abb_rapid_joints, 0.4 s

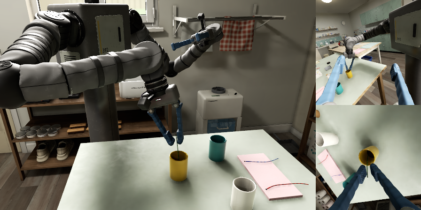R joints 64 60 -71 123 -148 100 109, 503 -258 914, 32 4 -95, -93 -19 -32, 11. L joints 22 32 5 114 -89 116 -105, 374 164 1142, -25 -96 -7, -90 26 -36, 124. Camera 735 -825 1279, -42 82 -38, 89 45 -2
T_ROB_R: MoveAbsJ [64.3,59.7,-70.8,122.7,-147.9,99.5,108.8], vmax, fine, tool0;
T_ROB_R: g_MoveTo 11.3;
T_ROB_L: MoveAbsJ [22.1,32.4,4.9,114.2,-89.3,115.9,-105.2], vmax, fine, tool0;
T_ROB_L: g_MoveTo 124.0;

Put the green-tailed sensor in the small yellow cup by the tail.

T_ROB_R: MoveAbsJ [64.5,59.8,-70.7,122.8,-147.7,99.8,108.7], vmax, fine, tool0;
T_ROB_R: g_MoveTo 43.9;
